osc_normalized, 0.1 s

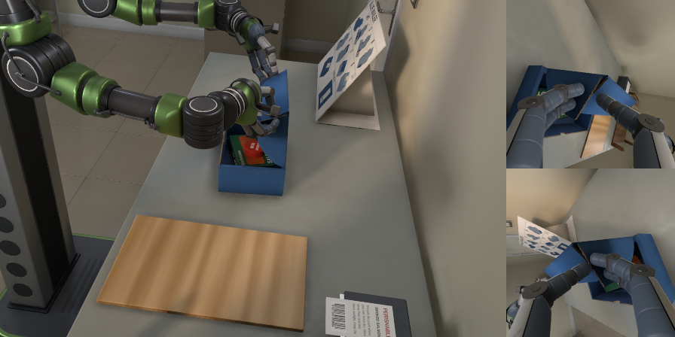R 600 -124 211, 46 65 -61, -14 -62 -77, 7, tips 0 -8 140, 12 8 143, -12 24 144. L 581 95 212, 57 -56 -60, 25 -58 77, 21, tips 0 16 142, 12 -17 145, -12 -27 145. Base. Camera 642 -1070 757, -6 81 -59, 99 12 7

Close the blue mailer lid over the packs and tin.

[0.002, -0.001, 0.001, 0.000, 0.000, 0.000, 0.64, 0.000, -0.020, 0.006, 0.000, 0.025, 0.006, 0.000, 0.009, 0.004, -0.001, -0.005, -0.002, -0.004, -0.004, -0.002, 0.14, 0.000, -0.015, 0.001, 0.000, 0.000, 0.000, 0.000, -0.007, 0.002, 0.000, 0.000, 0.000]
